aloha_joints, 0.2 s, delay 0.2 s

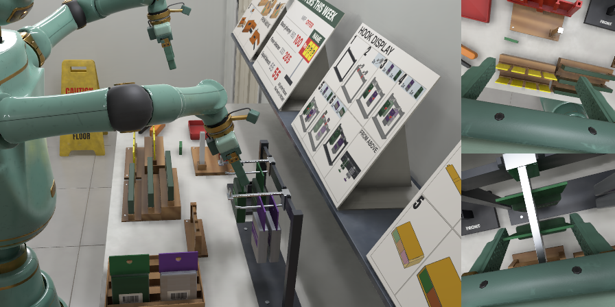R joints 109 17 -112 80 -118 74 -134, 616 -86 222, 42 0 -91, 0 -100 0, 83. L joints 121 72 -94 104 133 -116 71, 467 402 363, 26 0 -97, 0 -100 0, 110. Torso joints 362. Base. Camera 398 -1288 856, 14 89 -43, 99 -14 4
[2.109, 1.254, -1.640, 1.812, 2.327, -2.031, 1.237, 1.00, 1.897, 0.305, -1.955, 1.398, -2.067, 1.295, -2.340, 0.76, 0.362, 0.000, 0.000, 0.000]

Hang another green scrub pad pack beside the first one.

[2.109, 1.255, -1.640, 1.812, 2.327, -2.031, 1.237, 1.00, 1.876, 0.274, -1.949, 1.298, -2.037, 1.283, -2.406, 0.72, 0.362, 0.000, 0.000, 0.000]
